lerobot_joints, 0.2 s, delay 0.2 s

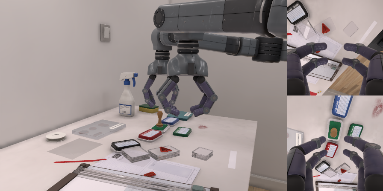R joints 94 -1 -85 44 89 -96 -150, 790 30 122, 0 0 -100, -97 -26 0, 49, tips 22 -34 176, 22 34 176, -22 33 176, -22 -34 176. L joints 108 58 -102 90 -80 94 -120, 617 267 149, 0 0 -100, -88 -48 0, 40, tips 22 29 156, 22 -29 156, -22 -29 156, -22 29 156. Torso joints 450. Camera 420 934 331, 44 -88 -18, -89 -45 2
{"right_j1.pos": 93.6, "right_j2.pos": -0.6, "right_j3.pos": -85.3, "right_j4.pos": 44.4, "right_j5.pos": 88.8, "right_j6.pos": -95.7, "right_j7.pos": -149.9, "right_grip.pos": 32, "right_thumb_x.pos": 22.1, "right_thumb_y.pos": -34.0, "right_thumb_z.pos": 175.8, "right_index_x.pos": 22.1, "right_index_y.pos": 34.3, "right_index_z.pos": 175.7, "right_middle_x.pos": -22.1, "right_middle_y.pos": 33.3, "right_middle_z.pos": 176.1, "right_ring_x.pos": -22.1, "right_ring_y.pos": -34.0, "right_ring_z.pos": 175.8, "left_j1.pos": 108.5, "left_j2.pos": 58.2, "left_j3.pos": -101.9, "left_j4.pos": 90.2, "left_j5.pos": -80.5, "left_j6.pos": 93.6, "left_j7.pos": -120.0, "left_grip.pos": 26, "left_thumb_x.pos": 22.1, "left_thumb_y.pos": 29.5, "left_thumb_z.pos": 156.2, "left_index_x.pos": 22.1, "left_index_y.pos": -29.3, "left_index_z.pos": 156.0, "left_middle_x.pos": -22.1, "left_middle_y.pos": -28.7, "left_middle_z.pos": 155.6, "left_ring_x.pos": -22.1, "left_ring_y.pos": 29.0, "left_ring_z.pos": 155.7, "t1.pos": 450.0}

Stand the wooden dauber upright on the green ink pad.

{"right_j1.pos": 96.9, "right_j2.pos": 8.4, "right_j3.pos": -82.3, "right_j4.pos": 60.6, "right_j5.pos": 91.5, "right_j6.pos": -101.0, "right_j7.pos": -142.2, "right_grip.pos": 33, "right_thumb_x.pos": 22.1, "right_thumb_y.pos": -34.3, "right_thumb_z.pos": 175.8, "right_index_x.pos": 22.1, "right_index_y.pos": 34.8, "right_index_z.pos": 175.7, "right_middle_x.pos": -22.1, "right_middle_y.pos": 34.0, "right_middle_z.pos": 176.2, "right_ring_x.pos": -22.1, "right_ring_y.pos": -34.6, "right_ring_z.pos": 175.7, "left_j1.pos": 108.4, "left_j2.pos": 58.3, "left_j3.pos": -102.0, "left_j4.pos": 90.1, "left_j5.pos": -80.5, "left_j6.pos": 93.4, "left_j7.pos": -120.1, "left_grip.pos": 26, "left_thumb_x.pos": 22.1, "left_thumb_y.pos": 29.7, "left_thumb_z.pos": 155.9, "left_index_x.pos": 22.1, "left_index_y.pos": -29.2, "left_index_z.pos": 156.1, "left_middle_x.pos": -22.1, "left_middle_y.pos": -28.8, "left_middle_z.pos": 155.5, "left_ring_x.pos": -22.1, "left_ring_y.pos": 29.1, "left_ring_z.pos": 155.6, "t1.pos": 451.2}
